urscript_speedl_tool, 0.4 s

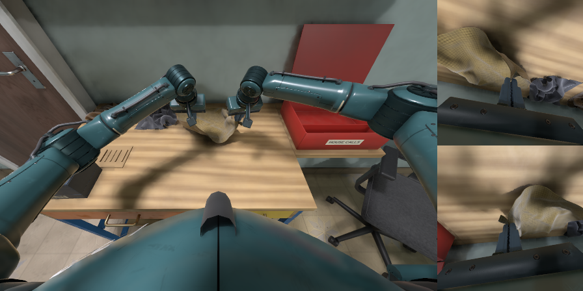R 76 386 484, -9 90 42, -98 0 -21, 2. L -101 383 487, -1 90 43, -100 0 -1, 2. Base. Head 0 49. Camera 1287, 0 75 66, 100 0 0

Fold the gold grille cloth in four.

speedl(in_tool([0.060, -0.034, -0.132, 0.08, 0.00, 0.19]), a=5) # right
rq_move(255) # right
speedl(in_tool([0.052, -0.029, -0.130, 0.00, 0.00, 0.00]), a=5) # left
rq_move(255) # left
set_base([0.000, 0.000, 0.000])
set_head([0.00, 0.00])
